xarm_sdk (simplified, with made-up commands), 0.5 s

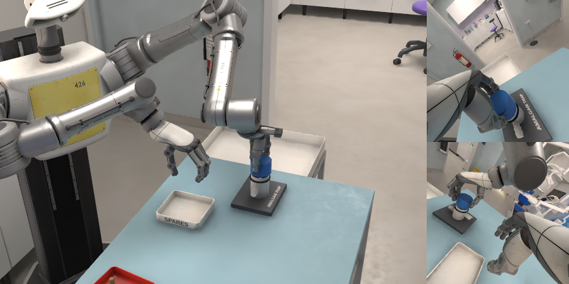R 571 102 167, 9 5 -99, 88 47 11, 59, tips 12 13 134, 25 88 136, 7 89 135, -11 89 131. L 609 318 119, 0 0 -100, 54 -84 0, 50, tips 13 -18 134, 26 -85 136, 7 -83 135, -11 -77 131. Base. Camera 1501 -565 911, -67 54 -50, 64 77 -2
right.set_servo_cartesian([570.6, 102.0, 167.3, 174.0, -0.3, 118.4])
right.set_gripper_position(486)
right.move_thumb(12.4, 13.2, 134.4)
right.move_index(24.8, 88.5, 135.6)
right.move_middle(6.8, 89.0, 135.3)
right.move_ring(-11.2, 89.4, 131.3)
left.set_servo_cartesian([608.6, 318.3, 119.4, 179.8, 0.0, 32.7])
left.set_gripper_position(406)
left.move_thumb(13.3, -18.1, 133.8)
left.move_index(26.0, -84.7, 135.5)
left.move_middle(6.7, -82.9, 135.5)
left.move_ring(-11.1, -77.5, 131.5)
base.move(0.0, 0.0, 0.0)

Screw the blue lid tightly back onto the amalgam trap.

right.set_servo_cartesian([570.8, 102.1, 167.8, 174.0, -0.3, 118.4])
right.set_gripper_position(485)
right.move_thumb(12.2, 13.1, 134.4)
right.move_index(24.8, 88.7, 135.6)
right.move_middle(6.8, 89.1, 135.2)
right.move_ring(-11.2, 89.6, 131.3)
left.set_servo_cartesian([608.0, 317.2, 113.4, 179.8, 0.0, 32.7])
left.set_gripper_position(282)
left.move_thumb(15.3, -65.1, 116.8)
left.move_index(21.7, -53.6, 127.4)
left.move_middle(7.2, -68.8, 132.1)
base.move(0.0, -0.2, 0.0)
